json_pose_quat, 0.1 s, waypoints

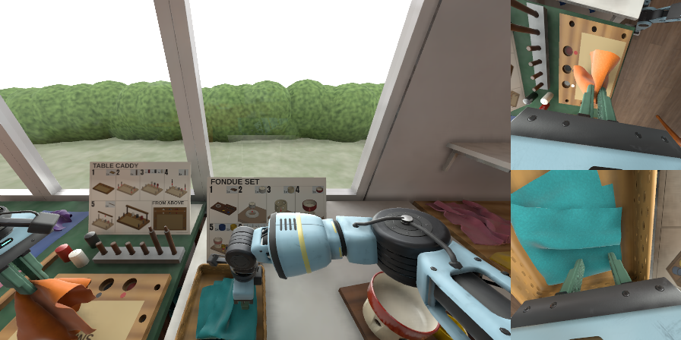R 454 28 23, 1 0 -100, 100 0 1, 44. L 369 410 244, -1 0 -100, -100 3 1, 9. Base. Head 0 29. Camera 193 0 576, 88 0 -48, 0 -100 0
{"right": {"position": [0.454, 0.028, 0.023], "rotation": [0.003, 0.707, 0.707, 0.001], "gripper": 0.044}, "left": {"position": [0.369, 0.410, 0.244], "rotation": [0.002, 0.696, -0.718, -0.003], "gripper": 0.009}, "base": [0.000, 0.000, 0.000], "head": [0.000, 0.499]}

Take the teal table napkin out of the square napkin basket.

{"right": {"position": [0.454, 0.044, 0.022], "rotation": [0.003, 0.709, 0.705, -0.001]}, "left": {"position": [0.369, 0.410, 0.245], "gripper": 0.006}, "base": [0.000, -0.001, 0.000], "head": [0.002, 0.500]}
